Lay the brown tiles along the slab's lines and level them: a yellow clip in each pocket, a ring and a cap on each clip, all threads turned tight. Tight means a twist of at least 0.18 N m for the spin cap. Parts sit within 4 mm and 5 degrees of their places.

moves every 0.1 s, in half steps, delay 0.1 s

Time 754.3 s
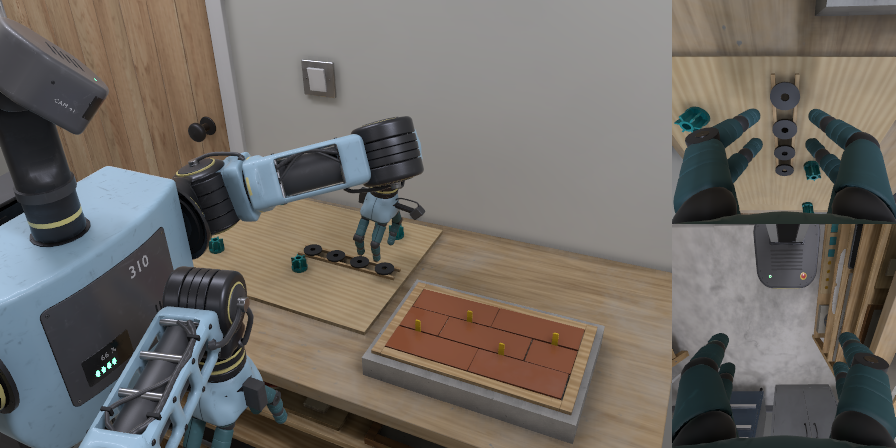C532 R460658382500600500547500588112t519434631i519566631m481566631r481434631e435614310 L508691539487599507450500413050t519533631i519467631m481468631r481533631e511604467

hold
L498498499
hold
hold
L499518497
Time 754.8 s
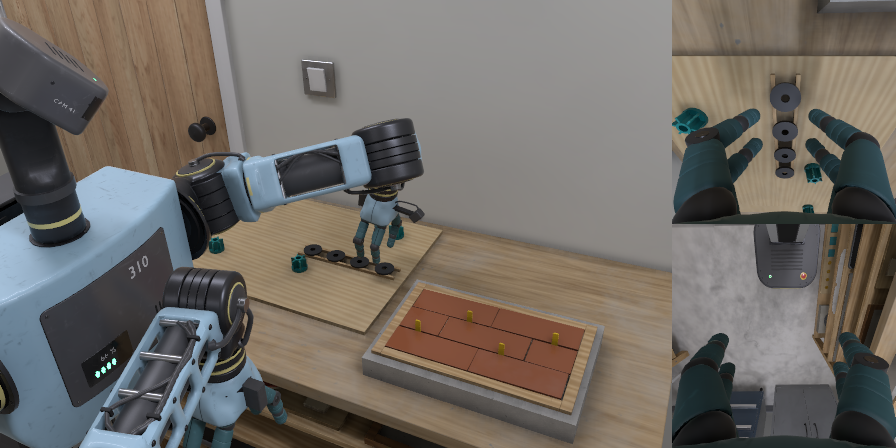C532 R460658381500600500547500588112t519434631i519566631m481566631r481434631e435614310 L508693539487599508450500413050t519533631i519467631m481467631r481533631e511605467

L498540496500498500500
L498554496
L497554498e502522517
L497536498500500500500e501516510
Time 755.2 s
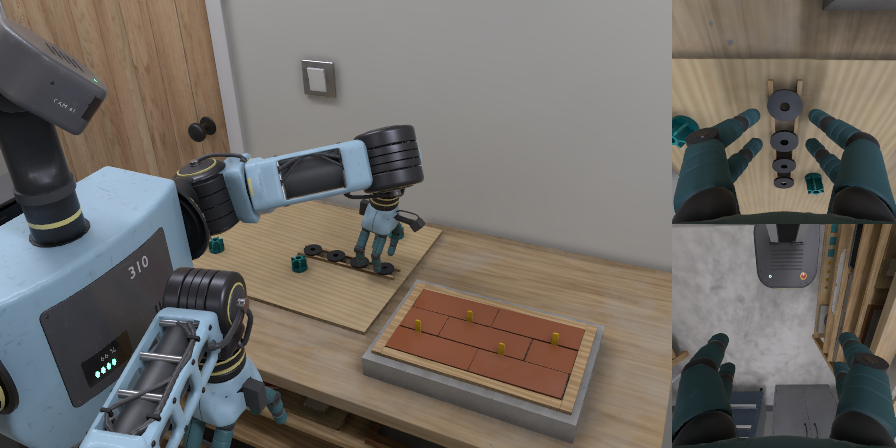C532 R460658381500600500547500588112t519434631i519566631m481566631r481434631e435614310 L508698539486599508451500413050t519533631i519467631m481467631r481533631e511608468

L497518498e500508507
hold
Lt500494500i500506500m500506500r500494500
L498498499t500488500i500512500m500512500r500488500
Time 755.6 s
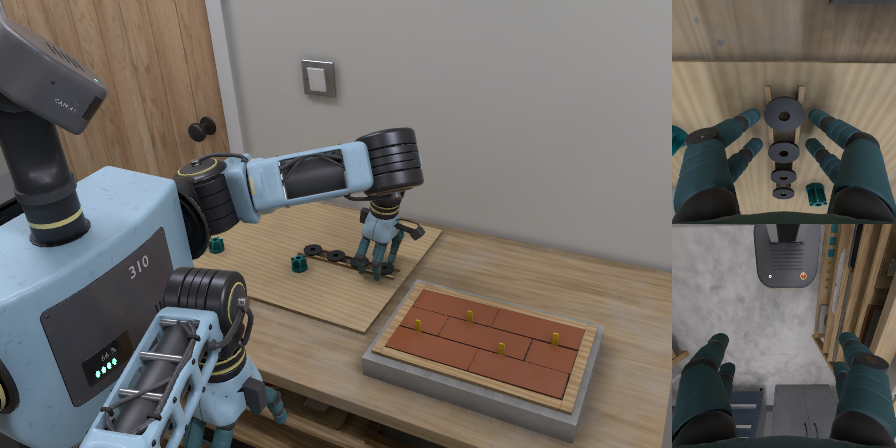C532 R460658381500600500547500588112t519434631i519566631m481566631r481434631e435614310 L508703539486599507451500413049t519533631i519467631m481468631r481533631e511609469

Lt500488500r500488500
Lt500498500i500503500m500503500r500497500
Lt500497499i500508498m500504499r500496499
Lt500493497i500514496m500507497r500493497
Lm500508497r500491497
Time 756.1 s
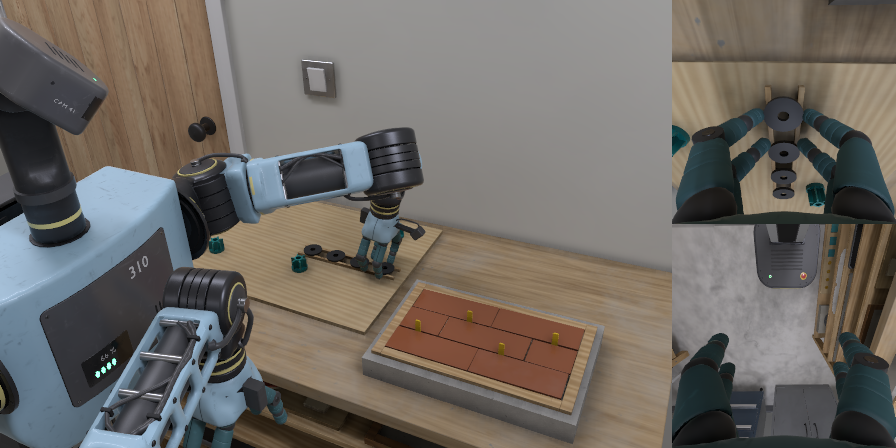C532 R460658381500600500547500588112t519434631i519566631m481566631r481434631e435614310 L508703539486599508451500413039t519527632i519472631m481477631r481524631e511609469

Lt500489497i500516496m500510497r500490497
Lm500506499
Lr500496499
Lr500499500
